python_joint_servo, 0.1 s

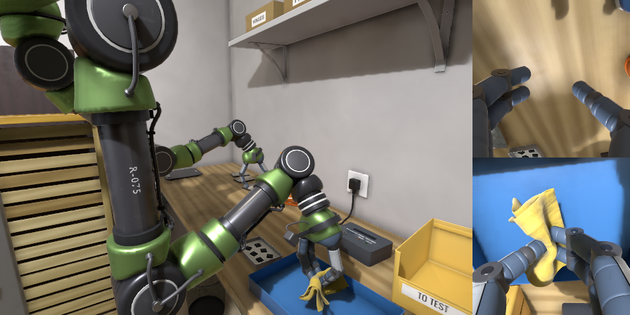R joints 14 -6 127 136 110 70, 378 -372 873, 4 -2 -100, 23 97 -1, 0, tips 0 -11 145, 12 5 147, -12 6 147. L joints -7 37 71 27 -76 148, 709 78 897, -6 -8 -99, 74 -68 2, 44, tips 0 31 145, 12 -30 147, -12 -30 147. Torso joints 589. Camera -73 -571 1237, 70 67 -22, 69 -73 -2
right.servo_j([0.250, -0.103, 2.209, 2.374, 1.922, 1.221])
right.gripper.move(0.000)
right.move_thumb(0.000, -0.011, 0.145)
right.move_index(0.012, 0.005, 0.147)
right.move_middle(-0.012, 0.006, 0.147)
left.servo_j([-0.129, 0.638, 1.238, 0.471, -1.323, 2.579])
left.gripper.move(0.044)
left.move_thumb(0.000, 0.031, 0.145)
left.move_index(0.012, -0.030, 0.147)
left.move_middle(-0.012, -0.030, 0.147)
torso.move(0.589)

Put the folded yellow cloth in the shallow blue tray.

right.servo_j([0.255, -0.105, 2.148, 2.392, 1.902, 1.241])
right.move_thumb(0.000, 0.005, 0.138)
right.move_index(0.012, -0.007, 0.141)
right.move_middle(-0.012, -0.008, 0.141)
left.move_thumb(0.000, 0.032, 0.145)
left.move_index(0.012, -0.029, 0.147)
